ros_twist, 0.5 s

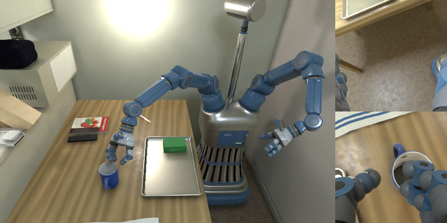R 586 -659 147, 61 -27 -74, -39 -92 0, 24, tips 0 -24 116, 15 23 117, -15 22 117. L 494 19 139, -2 -81 -58, -96 18 -22, 115, tips 0 72 116, 15 -71 117, -15 -71 117. Camera 1251 -489 833, -83 4 -56, 4 100 2

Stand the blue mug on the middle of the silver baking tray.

right_twist: {linear: {x: -0.023, y: -0.060, z: -0.001}, angular: {x: 0.00, y: 0.00, z: -0.31}}
right_gripper: {position: 0.024}
right_thumb: {thumb_x: 0.000, thumb_y: 0.000, thumb_z: 0.000}
right_index: {index_x: 0.000, index_y: 0.000, index_z: 0.000}
right_middle: {middle_x: 0.000, middle_y: 0.000, middle_z: 0.000}
left_twist: {linear: {x: 0.000, y: 0.000, z: 0.000}, angular: {x: 0.00, y: 0.00, z: 0.00}}
left_gripper: {position: 0.115}
left_thumb: {thumb_x: 0.000, thumb_y: 0.000, thumb_z: 0.000}
left_index: {index_x: 0.000, index_y: 0.000, index_z: 0.000}
left_middle: {middle_x: 0.000, middle_y: 0.000, middle_z: 0.000}
